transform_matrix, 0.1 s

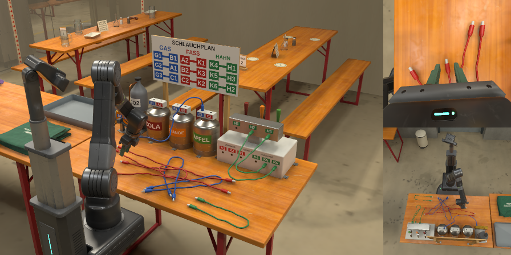R 458 220 69, -4 43 -90, 100 10 0, 34. Base. Camera -946 -1061 1099, 76 48 -43, 53 -85 -1
matrix: -0.087 0.995 -0.040 0.458 0.900 0.096 0.426 0.220 0.428 0.002 -0.904 0.069; gripper: 0.034
base: 0.000 0.000 0.000

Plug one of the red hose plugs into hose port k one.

matrix: -0.149 0.986 -0.070 0.458 0.891 0.165 0.422 0.214 0.428 0.000 -0.904 0.042
